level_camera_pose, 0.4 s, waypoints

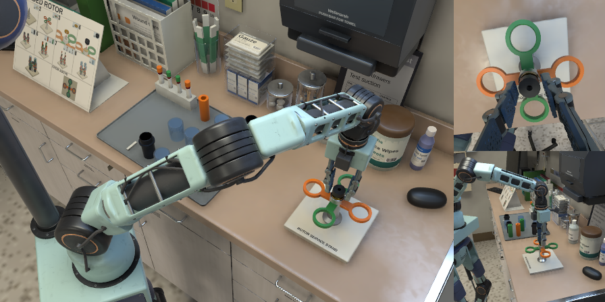R 253 925 684, 0 100 0, 87 0 -50, 39. Base. Camera 1077, -2 75 66, 100 3 0
R563731421500600500587500450039 B500500500

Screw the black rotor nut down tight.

R563731421500600500593500536039
